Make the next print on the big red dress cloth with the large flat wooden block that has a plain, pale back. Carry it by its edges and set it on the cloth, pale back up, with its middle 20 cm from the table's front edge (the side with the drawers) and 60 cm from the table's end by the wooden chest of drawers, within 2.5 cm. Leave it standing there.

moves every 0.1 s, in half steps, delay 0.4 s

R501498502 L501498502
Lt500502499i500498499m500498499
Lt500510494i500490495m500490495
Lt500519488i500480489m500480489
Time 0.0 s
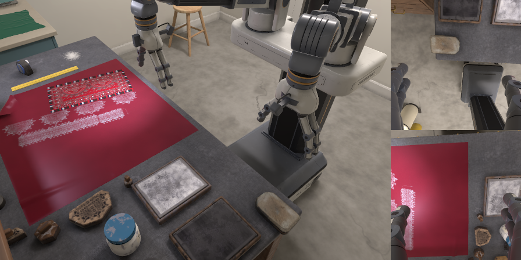C544 R467620438500600500562500422126t500425646i512574647m488574647e483566456 L552619369500600500438500578126t500575645i512426647m488426647e565566389

Lt500523483i500476484m500476484
Lt500518485i500481486m500481486
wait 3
R502496504 Lt500499500i500501500m500501500
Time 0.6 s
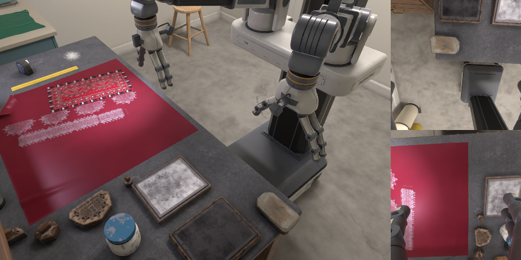C544 R467620438500600500562500422126t500425646i512574647m488574647e483566456 L552619369500600500438500578126t500598630i512403633m488403633e565566389

R496496510 L504506500t500491508i500510506m500510506
R489496520 L506520498499500503500t500488510i500513508m500513508
R475498534 L509544490497500503500t500488510i500506503m500506503
R464498549 L512566486496500506500t500496504i500504503m500504503
R454498562 L513586484494500507500t500497503i500503502m500503502
R447496572 L515596483492500508500t500499501
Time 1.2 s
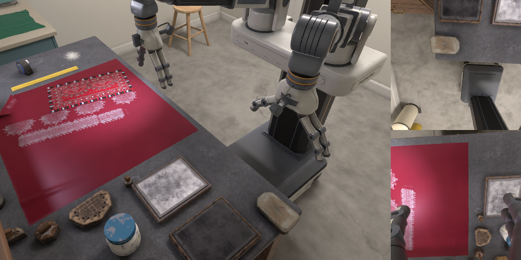C544 R466620439500600500562500422126t500425646i512574647m488574647e482566457 L553620369500600500438500578126t500597629i512406633m488406633e566568389

R440496581 L516600481492500508500t500491505i500508505m500508505
R437498584 L515602483493500509500t500496502i500501501m500501501
R436498587 L512602486493500509500t500501500
R436498585 L512602488493500509500t500503499
R439498582 L511600489492500508500t500502499
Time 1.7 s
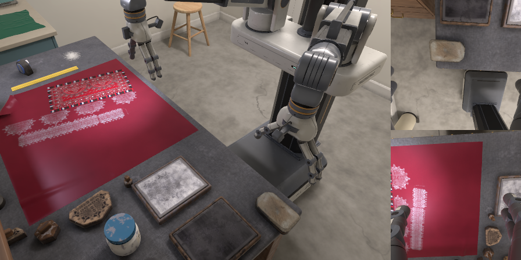C544 R455620453500600500562500422126t500425646i512574647m488574647e472566471 L555641364495600496438500578126t500589637i512413638m488413638e571587388

R443498576 L510596492492502508500
R452498567 L507584495494500507500
R460498555 L506566498496500506500
R471496540 L504544498
R481496527 L502526499498500501500
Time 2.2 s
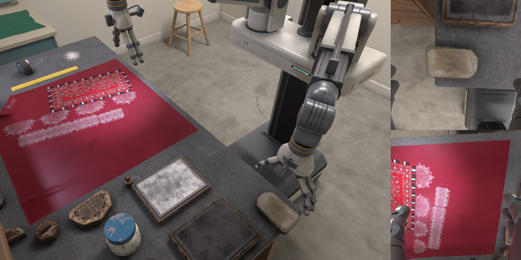C544 R438620475500600500562500422126t500425646i512574647m488574647e458566489 L558668360487599490438500579126t500587638i512414639m488414639e577610388

R493496514
L501500502
hold
hold
hold
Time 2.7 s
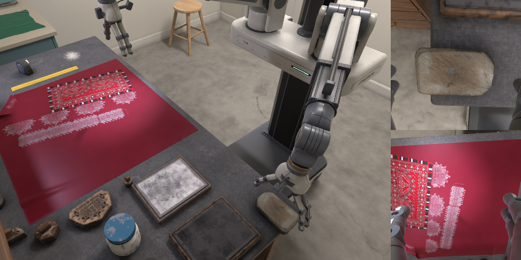C544 R429620486500600500562500422126t500425646i512574647m488574647e451566497 L558682359484598488438500579126t500587638i512414639m488414639e579619388

hold
R503496503 L503494501
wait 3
L501508497t500495503i500504503m500504503
L502520495t500487507i500512507m500512507
L502526495t500488507i500512507m500512507
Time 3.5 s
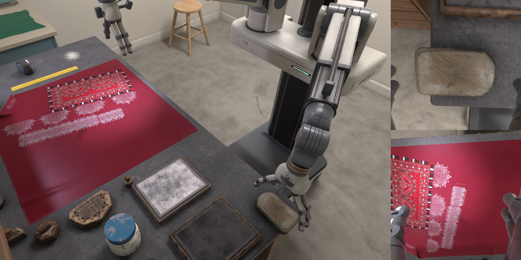C544 R430620486500600500562500422126t500425646i512574647m488574647e452566497 L559682359484598488438500579126t500587638i512414639m488414639e579619389

L502526499t500490505i500512505m500512505
L500516500t500493502i500511502m500511502
L501506502t500494501i500512501m500512501
Lt500503499i500502501m500502501
Lt500497501i500505502m500504502
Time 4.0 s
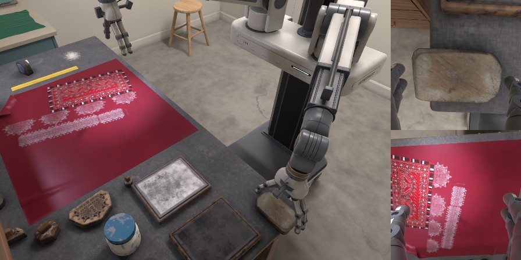C544 R430620486500600500562500422126t500425646i512574647m488574647e452566497 L559687358484598488438500579126t500575645i512425646m488425646e579623387

Lt500488504i500510504m500508503
Lt500484505i500513503m500513503
Lt500483506i500515503m500514503
Lt500480506i500517502m500516502
Li500516502
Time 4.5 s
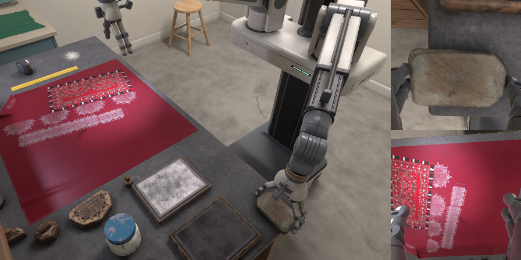C544 R430620486500600500562500422126t500425646i512574647m488574647e452566497 L559688358484598488438500579123t500573645i512432647m488434648e579624387

hold
L501496502m500514502
L499488503
L495476509
L480462525
L462454544
R501496502 L444456562
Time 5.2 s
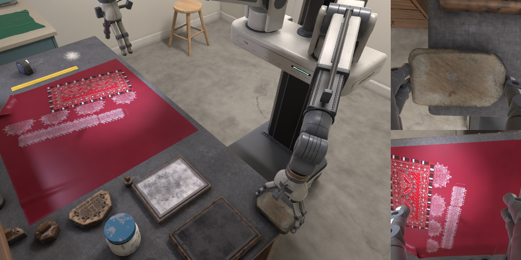C544 R430620486500600500562500422126t500425646i512574647m488574647e452566497 L559688358484598488438499579122t500573646i512433647m488435647e579624387

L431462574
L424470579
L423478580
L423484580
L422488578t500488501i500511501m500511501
